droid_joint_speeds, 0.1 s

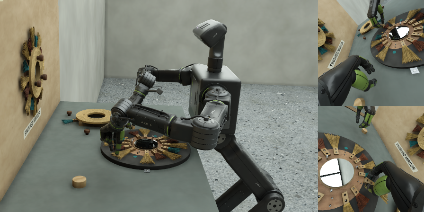R joints 78 38 -78 132 57 -76 51, 373 -28 924, 0 0 -100, 74 67 0, 11, tips 15 33 124, 23 59 125, 6 60 125, -10 42 56, -22 42 51. L joints 86 74 -82 106 113 -64 -40, 430 280 942, 0 0 -100, -38 93 0, 20, tips 15 -29 124, 24 -64 125, 6 -65 125, -10 -41 66, -21 -39 59. Torso joints 365. Base. Camera 382 1677 1580, -7 -95 -31, -100 6 6

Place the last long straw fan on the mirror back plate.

[-0.23, -0.08, -0.16, -0.06, -0.36, 0.08, 0.05, 1.00, 0.000, 0.000, 0.000, 0.000, 0.000, 0.000, 0.000, 0.000, 0.000, 0.000, 0.000, 0.000, 0.000, 0.000, 0.000, 0.00, 0.00, 0.00, 0.00, 0.00, 0.00, 0.00, 0.79, 0.000, 0.000, 0.000, 0.000, 0.000, 0.000, 0.000, 0.000, 0.000, 0.000, 0.000, 0.000, 0.000, 0.000, 0.000, 0.000, 0.000, 0.000, 0.00]
